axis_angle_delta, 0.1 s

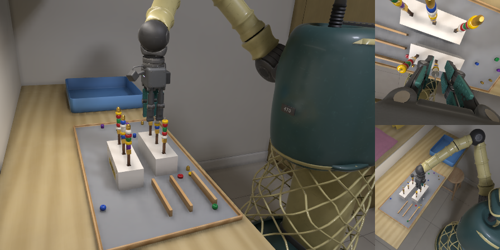R 661 -127 173, -1 0 -100, -11 -99 0, 29. Camera 1023 678 499, -48 -79 -38, -87 50 6

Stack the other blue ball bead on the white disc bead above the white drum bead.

position: -0.1 0.1 0.4
